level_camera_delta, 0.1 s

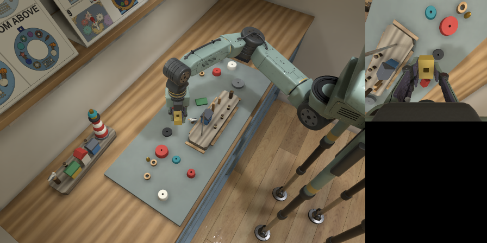R -24 844 614, -1 100 1, -100 -1 -6, 31. Base. Camera 977, 0 82 57, 100 1 0

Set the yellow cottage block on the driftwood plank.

R545491534500519499488 B500500500
